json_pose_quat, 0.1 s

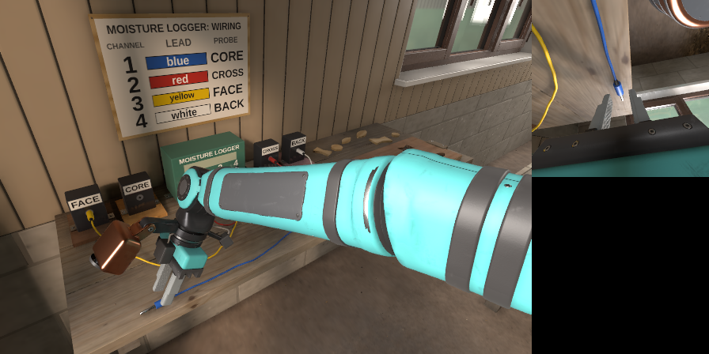R 428 327 35, -20 45 -87, -92 -40 0, 30. Camera -3 241 540, 83 -23 -51, -25 -97 2
{"arm": {"position": [0.428, 0.327, 0.035], "rotation": [0.140, -0.808, 0.530, 0.215], "gripper": 0.030}}

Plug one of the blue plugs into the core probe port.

{"arm": {"position": [0.429, 0.326, 0.016], "rotation": [0.140, -0.809, 0.528, 0.216]}}
